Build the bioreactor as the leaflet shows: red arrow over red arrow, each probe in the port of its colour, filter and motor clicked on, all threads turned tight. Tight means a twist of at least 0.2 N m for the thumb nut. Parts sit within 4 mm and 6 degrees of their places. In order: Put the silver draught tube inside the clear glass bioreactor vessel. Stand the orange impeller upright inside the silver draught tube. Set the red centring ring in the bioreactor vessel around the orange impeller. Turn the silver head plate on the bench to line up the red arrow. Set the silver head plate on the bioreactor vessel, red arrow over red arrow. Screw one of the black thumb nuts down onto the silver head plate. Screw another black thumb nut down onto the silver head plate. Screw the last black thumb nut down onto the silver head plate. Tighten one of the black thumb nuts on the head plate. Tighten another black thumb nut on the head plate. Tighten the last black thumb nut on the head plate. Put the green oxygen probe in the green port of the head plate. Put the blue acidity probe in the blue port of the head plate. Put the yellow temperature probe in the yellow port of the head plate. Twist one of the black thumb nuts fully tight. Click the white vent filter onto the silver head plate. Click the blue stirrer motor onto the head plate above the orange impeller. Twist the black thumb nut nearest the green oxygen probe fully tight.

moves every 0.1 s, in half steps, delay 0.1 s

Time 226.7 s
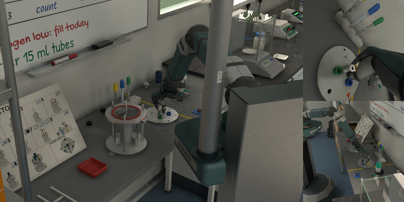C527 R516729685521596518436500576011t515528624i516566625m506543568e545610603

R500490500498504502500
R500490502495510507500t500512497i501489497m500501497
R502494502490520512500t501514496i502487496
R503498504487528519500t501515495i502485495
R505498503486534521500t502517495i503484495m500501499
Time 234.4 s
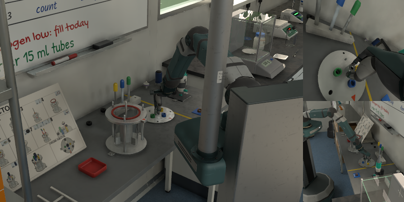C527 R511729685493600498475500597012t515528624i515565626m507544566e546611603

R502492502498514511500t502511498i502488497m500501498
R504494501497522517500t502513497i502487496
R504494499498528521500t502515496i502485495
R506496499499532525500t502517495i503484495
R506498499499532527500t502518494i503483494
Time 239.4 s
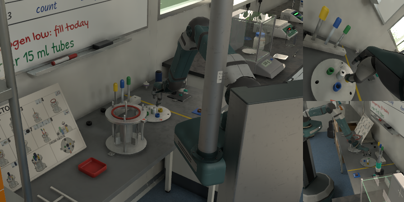C527 R509717686487596526470471591024t515519624i515574625m506543575e546602600

R492502500511474471500
R494502499511474471500
R494502499511474471500
R494506499511474471500
R492506500511474471500
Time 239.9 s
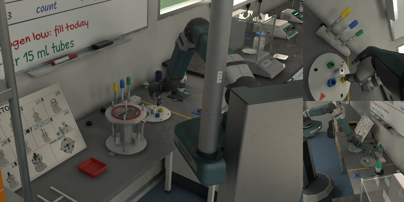C527 R508717686505594534443475579024t515519624i515574625m506543575e544603600

R494508499511474471500
R494508499511474471500
R494510499511474471500
R494510499511474471500
R496512499511474471500
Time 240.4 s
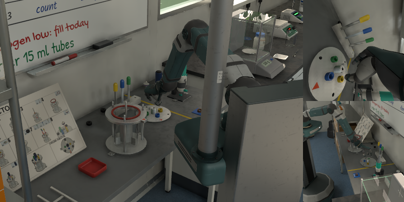C527 R507719687520587546422486561024t515519624i515574625m506543575e542605600

R496516499511476473500
R496520499510480480500
R498522498507486484500
R498514498
R500504500502498498500
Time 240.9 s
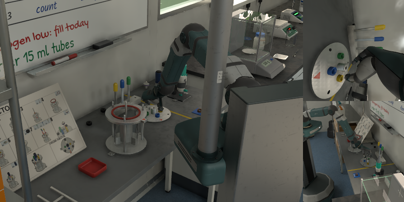C527 R506723687527577557410499544024t515519624i515574625m506543575e540608600

R500500500
hold
R500504500
R500514498
R500524498
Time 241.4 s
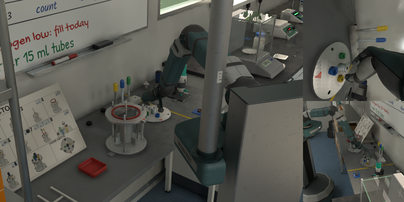C527 R506724687527577558410500543024t515519624i515574625m506543575e540609600

R500530500
R500528500
R500518500
R500506500
hold
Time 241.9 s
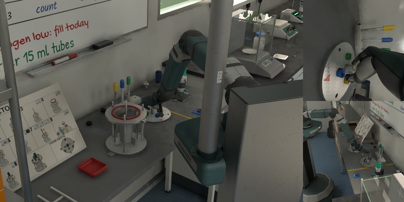C527 R506730687527577558410500543024t515519624i515574625m506543575e540614602

hold
Rt500506500i500495500
hold
Ri500495500
Rt500505500i500495500
Rt500504500i500495500
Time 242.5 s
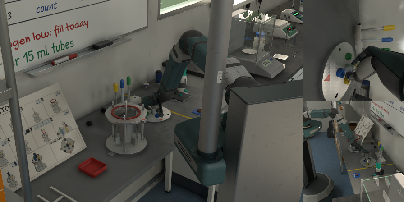C527 R506730687527577558410500543016t515525624i515569625m506543575e540615602

Rt500504500i500495500
Rt500499500i500495500
Rt500502499i500498499
Rt501511497i501490497m500500498
Rt502521494i503483494m500500497
Rt502524492i503479492
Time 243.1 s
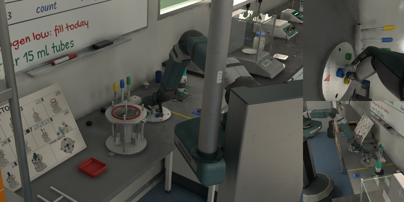C527 R506730687527577558410500543011t515527624i515564625m506543574e540615602

Rm500500497
Ri503479492m500500497
Rm500500497
Rm500500497
R500496500
R500486498m500500497
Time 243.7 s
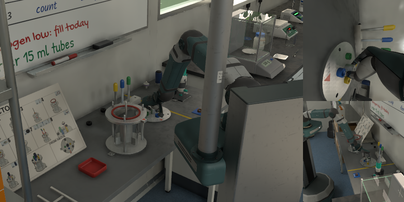C527 R506730687527577558410500543010t515529624i515564625m506544568e540615602

R500478498
R500478500t501522493m500500497
R500488500
R500492500m500501497
hold
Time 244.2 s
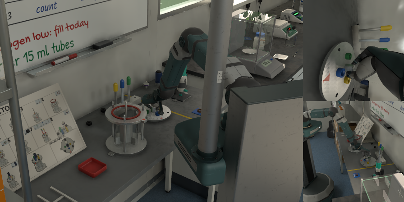C527 R506728687527577558410500543010t516529624i515564625m506544565e540612601

R500494498
hold
hold
R500482500
R498456498500498498500
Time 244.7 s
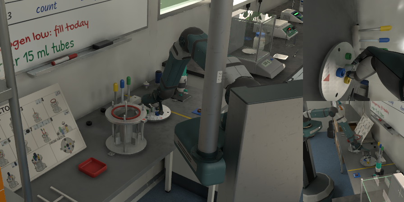C527 R506727687527577558410500543010t516529624i515564625m506545563e540612601

R489426494
R479404486500496500500
R464394474500494500500
R456394462498492500500
R451404449498490500500
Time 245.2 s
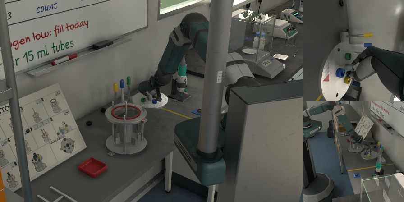C527 R501707683525577559408500539010t516529624i515564625m506545563e540597596

R449410439498488500500
R449418429498486500500
R451424420498486500500t500522492i504479492
R456432411498486500500
R461436406498486500500
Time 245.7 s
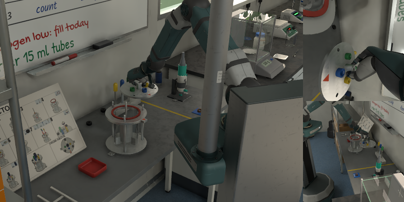C527 R488686666519578560404501529010t516529624i516564625m506545563e538578582

R464442401498484500500
R469448396498484498500
R474454391498484498500
R478460388498484500500
R483472385498484500500
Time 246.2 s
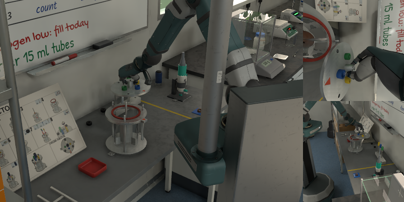C527 R479673640511578561401501516010t514529624i517564625m506545563e540563565

R488486386498484500500
R491504404498486498500
R497524431498490498500
R498528462500494500500
R499516484
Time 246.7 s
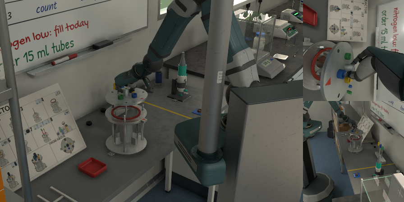C527 R477674618504579561400501504010t514529624i517564625m506545563e542557554

Rt503522493
hold
hold
R500500500497504505500
R502502502494510511500
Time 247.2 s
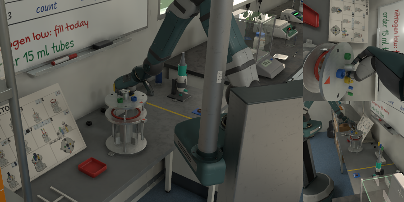C527 R477675617503579561400501503010t515529624i517564625m506545563e541557554

R504506501493512514500
R504512501496510511500
R502516500
R502518498
R500516498500500500500
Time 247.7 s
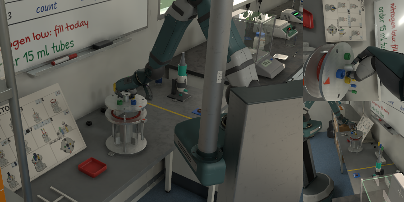C527 R477679617501581558401493511010t515529624i517564625m506545563e539559556

R502516498
R502514498
R502514500
R502510500
hold
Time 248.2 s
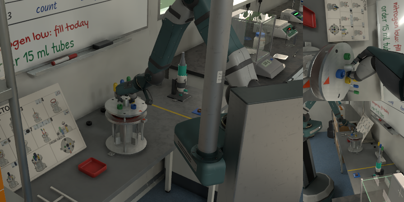C527 R477684617501581558401493511010t515529624i517564625m506545563e536562559

R500496498
hold
hold
hold
R500506498502498498500
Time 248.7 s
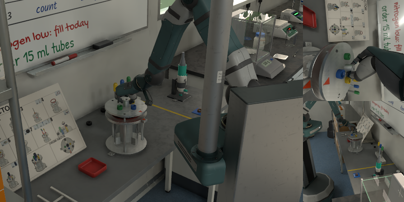C527 R477684617501581558401493511010t515529624i517564625m506545563e536562559

R500516498501496496500
R500522498
R500522500t503522492
R500512498
hold
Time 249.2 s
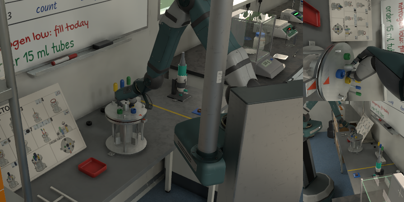C527 R477689617501581559401495509010t515529624i517564625m506545563e533565561

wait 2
R500502500t503517495i501484495
Rt501506499i500495499
Rt500499500i500501500
Rt501497500i501503500
Rt501495500i501505500
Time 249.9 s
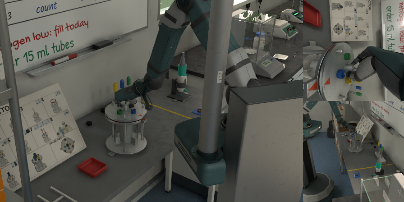C527 R477689617501581559401495509012t514528624i516565625m506545563e533565562

Rt501492500i500508500m500499505
Ri499507500m500498507
Rt500496500i499504500m500499509
Ri499501500
Rm500501504
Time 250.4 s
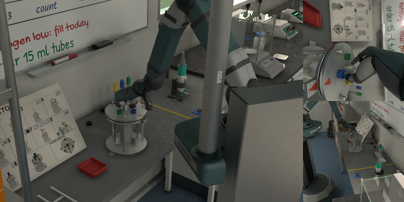C527 R477689616501581559401495509023t515520624i516574625m506543569e533566562

hold
Rm500500502
hold
R500496500
R500478500
R498458498
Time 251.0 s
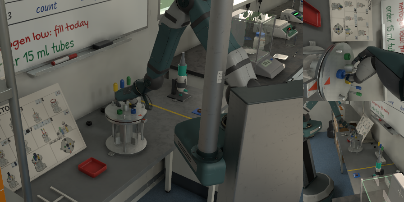C527 R477689617501581559401495509024t515520624i516574625m506543574e533565562

R481444487500494498500
R460440473502488498500
R436452458501482496500
R422470448499478494500
R413482442498478492500
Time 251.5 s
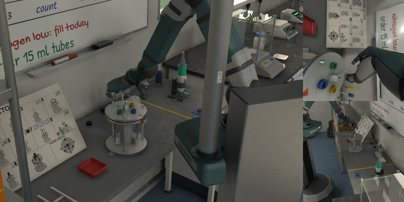C527 R469677612498581559400496502024t515520624i516574625m506543574e537559554

R411488440499476494500
R412492438501478494500
R412496438501478494500
R413500440499480494500
R417506443499480494500
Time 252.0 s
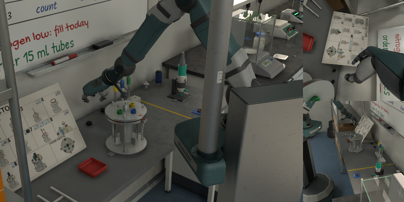C527 R445673596491581558402503480024t515520624i516574625m506543574e530561549

R436516454501484496500
R456524466502490498500
R478516482500496500500
hold
hold
